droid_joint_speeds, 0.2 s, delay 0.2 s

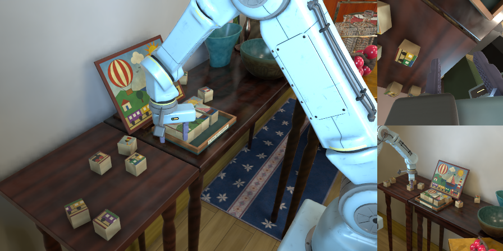R joints -9 32 -13 109 -2 47 22, 539 -4 92, 0 0 -100, -69 -72 0, 48. Torso joints 540. Base. Camera 104 513 595, 47 -68 -57, -82 -58 1

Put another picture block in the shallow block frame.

[-0.75, 0.10, -0.26, -0.12, 0.18, 0.11, 1.26, 0.33, 0.000, 0.000, 0.000, 0.00]
